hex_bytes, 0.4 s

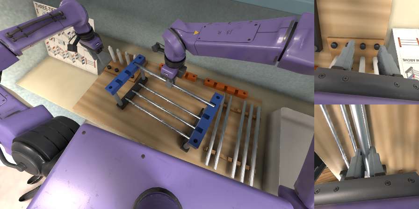R 58 440 318, 0 100 0, 56 0 83, 15. L -290 460 481, 0 100 0, -84 0 55, 49. Base. Head 20 64. Camera 634, 0 90 44, 100 0 0

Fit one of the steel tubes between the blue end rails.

800800800800800800B678008008008008008007B5800800800800800
